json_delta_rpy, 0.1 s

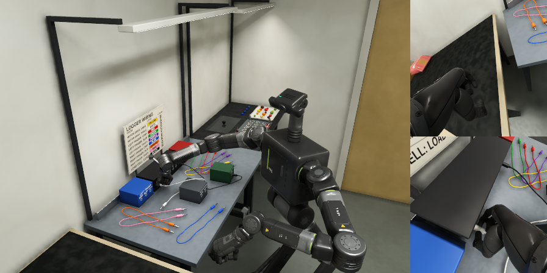R 502 -558 851, 46 0 -89, -65 -67 -34, 3, tips 16 34 106, 19 60 109, 6 45 63, -10 43 56, -22 42 51. L 439 243 999, 0 0 -100, -94 34 0, 17, tips 17 -25 106, 17 -69 108, 6 -44 74, -10 -40 66, -22 -39 59. Base. Camera 825 1063 1947, -32 -84 -43, -93 36 -1

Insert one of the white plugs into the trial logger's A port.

{"right": {"grip": 0.05, "index": {"index_x": -1.6, "index_y": 1.9, "index_z": -0.6}}}
